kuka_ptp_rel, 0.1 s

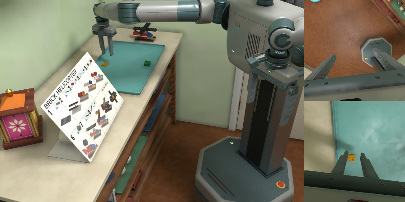R joints 97 17 106 80 80 74 50, 480 -720 869, -1 0 -100, -59 81 0, 42. L joints -6 127 20 132 125 -74 46, 381 357 1106, 0 0 -100, 0 -100 0, 128. Torso joints 663. Base. Camera 1078 884 1757, -38 -71 -60, -86 51 -5

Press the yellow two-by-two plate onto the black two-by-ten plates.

R: PTP_REL {A1 -0.57, A2 -0.27, A3 0.50, A4 -0.53, A5 0.53, A6 -0.39, A7 0.89}
